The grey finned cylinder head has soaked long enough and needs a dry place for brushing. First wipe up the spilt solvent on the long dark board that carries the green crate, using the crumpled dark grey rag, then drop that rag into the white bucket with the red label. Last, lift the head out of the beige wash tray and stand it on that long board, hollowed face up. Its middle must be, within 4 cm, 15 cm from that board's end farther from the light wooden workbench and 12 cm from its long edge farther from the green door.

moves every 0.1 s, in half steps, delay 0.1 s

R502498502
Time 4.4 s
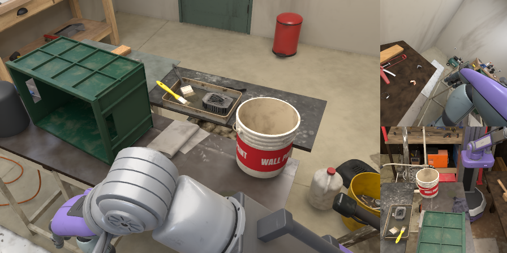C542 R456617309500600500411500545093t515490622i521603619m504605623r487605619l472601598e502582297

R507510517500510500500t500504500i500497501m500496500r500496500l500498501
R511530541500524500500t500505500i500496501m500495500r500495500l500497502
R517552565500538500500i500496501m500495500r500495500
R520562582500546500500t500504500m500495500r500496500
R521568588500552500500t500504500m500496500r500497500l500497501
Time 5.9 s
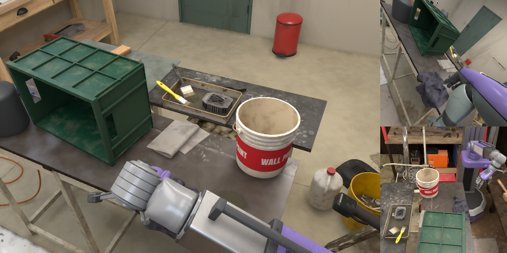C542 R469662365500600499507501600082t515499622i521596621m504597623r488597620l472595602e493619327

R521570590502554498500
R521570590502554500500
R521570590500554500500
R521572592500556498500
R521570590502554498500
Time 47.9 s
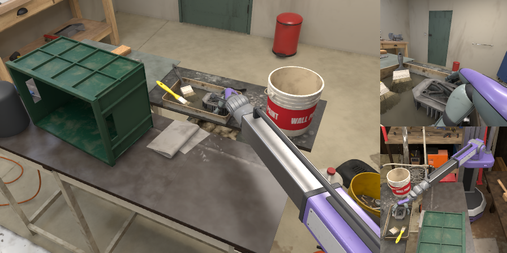C542 R521712521456580541542478588093t515487620i521607618m504608622r488609618l473605596e542678451

Rt500504502i500494502m500494501r500493502
Rt500504500i500496501m500495500l498496503
Rt500504500m500499500r500496500
Rt500502500i500499500r500496500
Ri500501500r500496500l498496502
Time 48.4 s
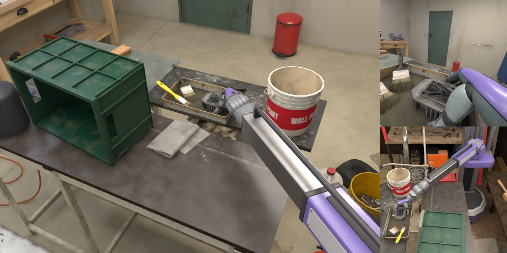C542 R522712521456580541541477588093t515493622i521600620m503604622r488601620l474603598e543678451

R500504498t500503500r500496500l498496502
Rt500505500r500496500l498498502
Ri500499501r499496500l498500501
Rt500505500i500498501r499496500
Rt500505500i500496501r500496500l498497502
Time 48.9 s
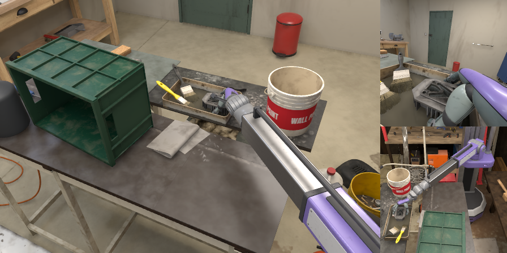C542 R521712521456580541541477588089t515498622i522601620m503604622r488594620l474602598e543678451

Rt500505500i500495501r500496500
Rt500499500i499500500r500496500
Rt500512501i499497501m501495501r500506500l497495503
Rt501526499i499490502m501491501l497496502
Rt501536496i499483503m501487502
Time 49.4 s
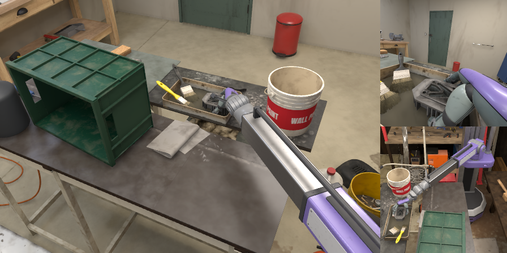C542 R521712521456580541541478588085t516502622i521598621m503605622r488595620l474598600e542678451

Rm501486502
Ri499483503m501484502r499500500
Ri499482503l498499501
Rm501483501
hold
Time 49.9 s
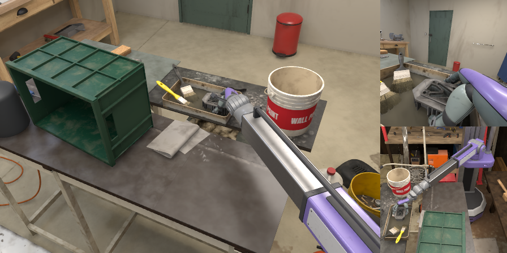C542 R521712521456580541541478588083t516503623i521597621m503605623r487597620l474598600e543678451

R502504498
hold
R502496494
R505486492
R505478492t500535495i500485502m502485501l498499500
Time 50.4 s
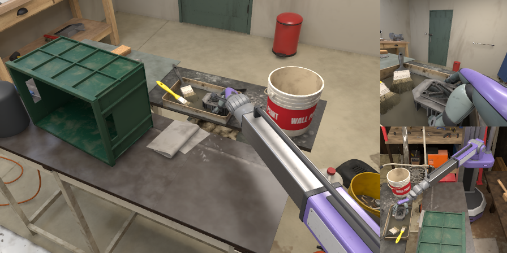C542 R521711520456580540541479588082t516502623i521596621m503604623r487596620l474597601e543677451

R502474496
R500472500i500487502l499499501
R500472502
R500480502
R500488500t505533495i499489501m501484501
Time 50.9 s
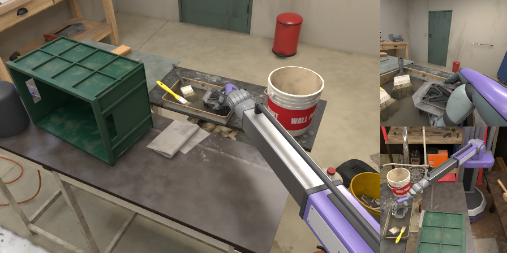C542 R522706521455580541542479588080t512504622i522593622m503605623r487596620l472596602e543673451

hold
hold
R502494496
hold
R502492496t505532495i498489501m501482501
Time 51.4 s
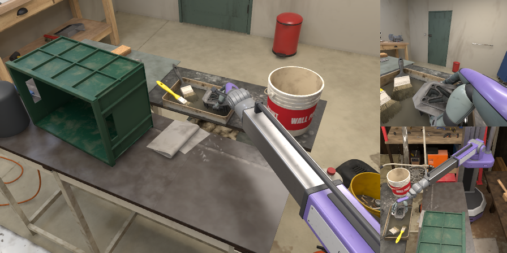C542 R522706521455580541542479588080t513504622i522594622m503605622r487596620l472595602e543673451

R502486494
R502478494
R500472494
R500466496
R500460498
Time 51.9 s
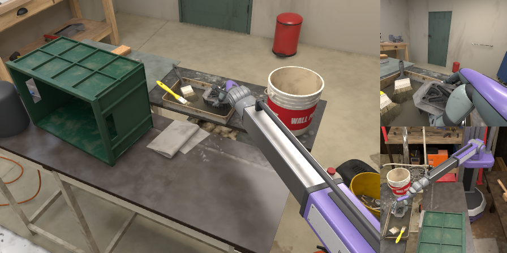C542 R522702520455580541542479588080t516505622i521594621m502606622r487596620l472595602e543670450

R502452498
R502450500
R500452500
R500470498
hold
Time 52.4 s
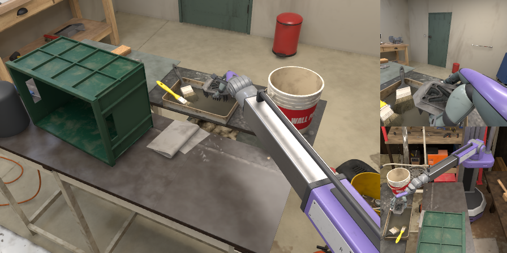C542 R522692521455580541542479588080t516505622i521594621m502606622r487596620l472595602e543660451

Rt502531496m503481502
hold
hold
R500494468500506502500
R499494436500512504500
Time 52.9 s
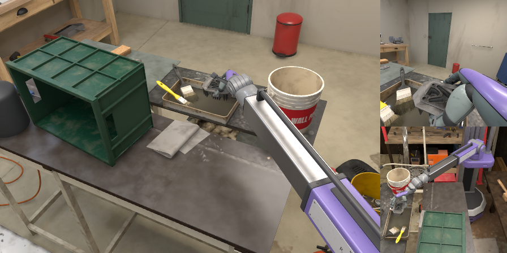C542 R522692519456580541544479588080t515505623i521594621m502606623r487596620l472595602e543660449

R499492410500518504500
R500494400500522504500
R498494394498522504500
R498496394498522506500
R498494394498522506500
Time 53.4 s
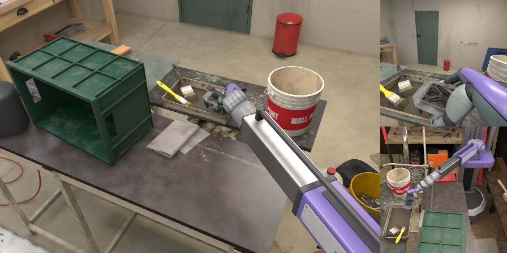C542 R521691497460578548558481579080t515505623i521594622m503606623r487596620l472595602e538659429

R498496392498522506500
R498496394498522504500
R498496392498522504500
R498496394498522504500
R498496394498522504500
